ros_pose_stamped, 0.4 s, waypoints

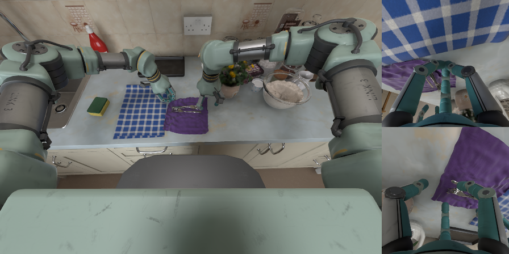R 511 -71 985, 4 0 -100, 15 99 1, 61, tips 0 -46 147, 30 17 147, -30 17 147. L 581 103 934, 7 -32 -94, 94 33 -5, 0, tips 0 5 148, 7 -4 147, -6 -2 148. Base. Head 0 60. Camera 95 0 1486, 50 0 -87, 0 -100 0
right_pose: {position: {x: 0.5113, y: -0.0710, z: 0.9852}, orientation: {x: 0.074, y: 0.997, z: 0.004, w: 0.020}}
right_gripper: {position: 0.0607}
right_thumb: {thumb_x: 0.0000, thumb_y: -0.0458, thumb_z: 0.1465}
right_index: {index_x: 0.0298, index_y: 0.0171, index_z: 0.1466}
right_middle: {middle_x: -0.0304, middle_y: 0.0173, middle_z: 0.1467}
left_pose: {position: {x: 0.5813, y: 0.1026, z: 0.9339}, orientation: {x: 0.566, y: 0.807, z: -0.114, w: 0.121}}
left_gripper: {position: 0.0000}
left_thumb: {thumb_x: 0.0000, thumb_y: 0.0054, thumb_z: 0.1477}
left_index: {index_x: 0.0069, index_y: -0.0043, index_z: 0.1467}
left_middle: {middle_x: -0.0062, middle_y: -0.0022, middle_z: 0.1485}
base: {forward: 0.0000, left: 0.0000, turn_left: 0.000}
head: {pan: -0.002, tilt: 1.046}

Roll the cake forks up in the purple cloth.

right_pose: {position: {x: 0.5199, y: -0.0700, z: 0.9846}, orientation: {x: 0.177, y: 0.984, z: 0.007, w: 0.026}}
right_gripper: {position: 0.0308}
right_thumb: {thumb_x: 0.0000, thumb_y: -0.0256, thumb_z: 0.1466}
right_index: {index_x: 0.0184, index_y: 0.0104, index_z: 0.1467}
right_middle: {middle_x: -0.0185, middle_y: 0.0103, middle_z: 0.1468}
left_pose: {position: {x: 0.5813, y: 0.1032, z: 0.9343}, orientation: {x: 0.574, y: 0.805, z: -0.102, w: 0.114}}
left_gripper: {position: 0.0566}
left_thumb: {thumb_x: 0.0000, thumb_y: -0.0295, thumb_z: 0.1187}
left_index: {index_x: -0.0325, index_y: 0.0194, index_z: 0.1058}
left_middle: {middle_x: 0.0358, middle_y: 0.0210, middle_z: 0.1025}
base: {forward: -0.0001, left: 0.0000, turn_left: 0.000}
